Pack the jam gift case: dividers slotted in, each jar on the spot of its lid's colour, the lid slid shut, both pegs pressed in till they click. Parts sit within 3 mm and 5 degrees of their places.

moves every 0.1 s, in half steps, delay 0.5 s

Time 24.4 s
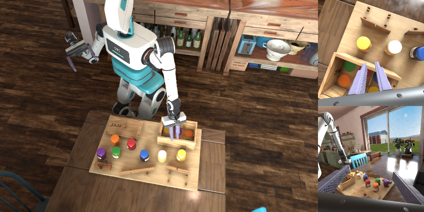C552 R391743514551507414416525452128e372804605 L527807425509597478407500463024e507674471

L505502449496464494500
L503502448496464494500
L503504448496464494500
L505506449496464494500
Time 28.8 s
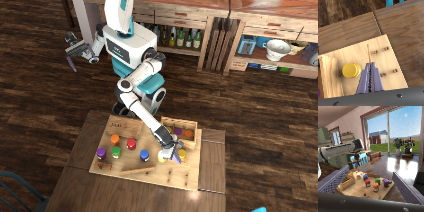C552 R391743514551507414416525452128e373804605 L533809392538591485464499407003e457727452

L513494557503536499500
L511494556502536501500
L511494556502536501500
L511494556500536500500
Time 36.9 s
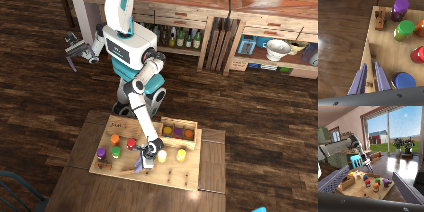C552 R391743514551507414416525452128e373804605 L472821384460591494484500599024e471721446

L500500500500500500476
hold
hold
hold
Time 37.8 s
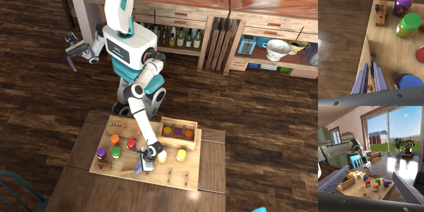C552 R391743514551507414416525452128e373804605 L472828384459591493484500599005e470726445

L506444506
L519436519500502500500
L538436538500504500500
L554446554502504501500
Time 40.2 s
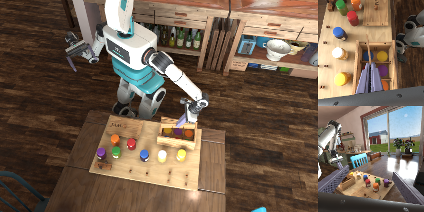C552 R391743515551507414416525452128e373804605 L532798445458591500500500600003e507685458

L500516500
L500534500e528510499
L500542500e537510502
L500538500500504500500e534512501
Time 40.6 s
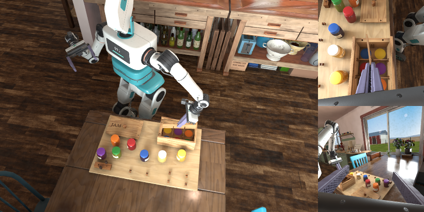C552 R391743514551507414416525452128e373804605 L533801446459591500501500600003e511685459

L501528498498512499500e531508502
L501520498498518499500e526504504
L499516502500518500500e521504505
L499514502500516500500e518506504
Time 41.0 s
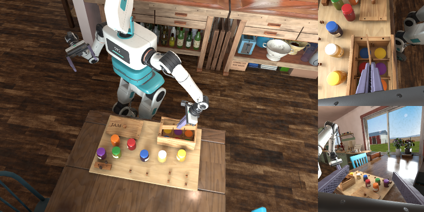C552 R391743514551507414416525452128e373804605 L533805446459591500501500600003e514686459

L500518500e517508499
L500526500e518514496
L502538501501500498500e523522493
L500544500e527528494
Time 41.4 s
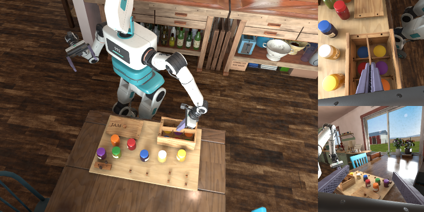C552 R391743514551507414416525452128e373804605 L533812446459591504511500599003e521688459

L500542500
L500534500
L500520500
hold
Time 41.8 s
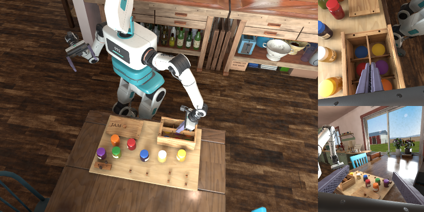C552 R391743514551507414416525452128e373804605 L533817446460591506516500599003e525691459

hold
hold
hold
hold
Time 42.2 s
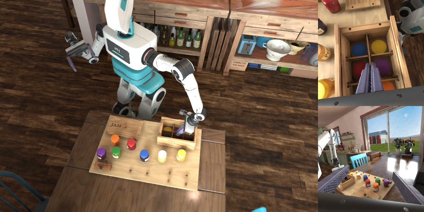C552 R391743514551507414416525452128e372804605 L533826446460591507516500599003e530696458

hold
L500502500500500500515
hold
hold
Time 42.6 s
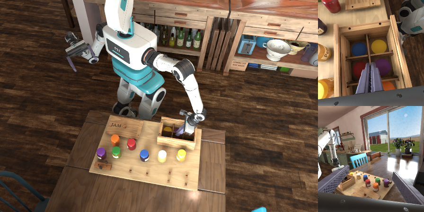C552 R391743514551507414416525452128e372804605 L533826446460591506516500599003e531697458

hold
L500500500
hold
L500490500
L500476500
L499454504500500500540
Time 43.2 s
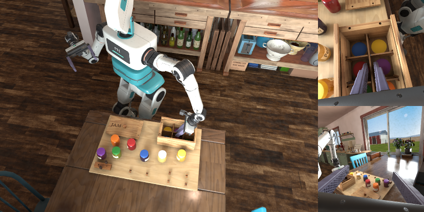C552 R391743514551507414416525452128e372804605 L533826446460591506516500599018e531697458

L497434509500500500540
L493422515500500500540
L490420518500500500540
L490432516502500501527
L494452511
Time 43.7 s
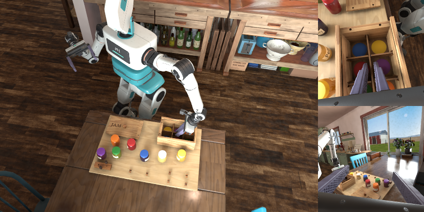C552 R391743514551507414416525452128e372804605 L533824446460591506516500599018e530695458

L497472508
L499490504500502500500
hold
hold
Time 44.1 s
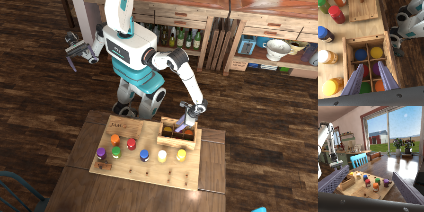C552 R391743514551507414416525452128e372804605 L532807449460592506516501599054e522683464

hold
hold
hold
B500500503
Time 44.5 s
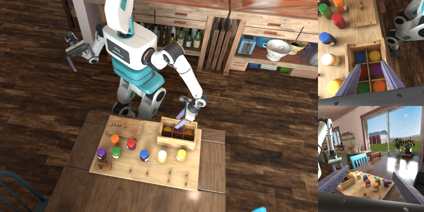C552 R391743514551507414416525452128e372804605 L531800451460591507516500599060e517679467

B500500513
B500500527
L502500501 B500500540
R503500499 B500500552
L502500501 B500500561
L502500501500498500500 B500500567
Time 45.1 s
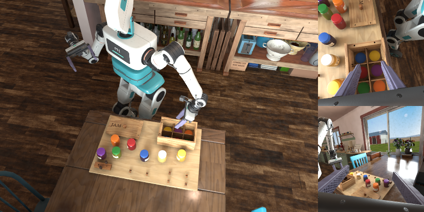C552 R391743514551507414416525452128e372804605 L532800451460591507516500599060e518679467

B500500571
R500500500 B500500572
L500500500 B500500570
B500500565
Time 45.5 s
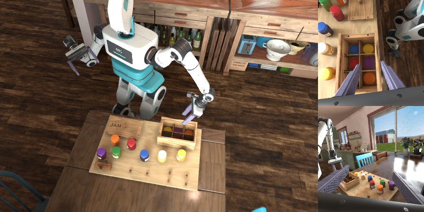C552 R398743506561507421422525442128e368804594 L544800460460591502505500600060e529679474

B500500557
B500500547
B500500536
L499500497 B500500523
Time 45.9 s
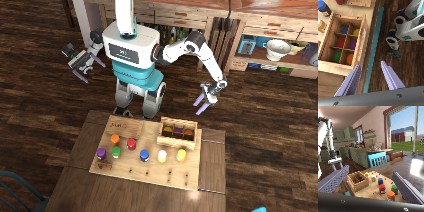C552 R412743494577507436437525427128e364804573 L565800480460591493482500598060e547679491

R498500499
R497500501 L499500497500502500500
R497500501
hold
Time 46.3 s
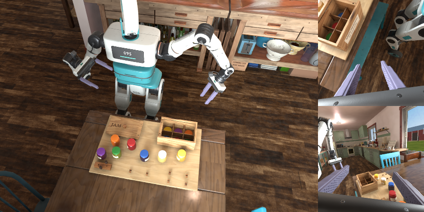C552 R426743486587507451451525417128e365804556 L579800500462591486465500594060e559679507

hold
hold
L503498505502498501500
L510494514506492500500
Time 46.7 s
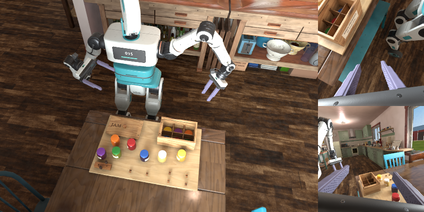C552 R429743485589507454454525415128e365804552 L581800504462591484462500592060e561679511

L518490523509486499500
L521484530513482498500
L527476539515478499500e489506477
L533470547520474498500e487508470
L535462554522468497500e485510470
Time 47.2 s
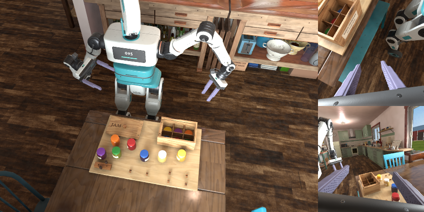C552 R429743485589507454454525415128e365804552 L581800505462591485462500592060e561679511

L538450557525462496500e481510468
L538436557526458492500e478512465
L538424557528456491500e475516460
L535412554529452489500e477520456
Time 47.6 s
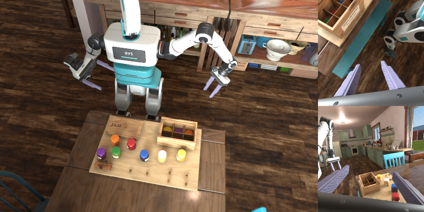C552 R429743485589507454454525415128e365804552 L586797511465593488449492586060e559680508

L529400546528450484500e474524453
L522386535529448482500e470528452
L511376523529446478500e468534451
L504370508528446474500e466540451
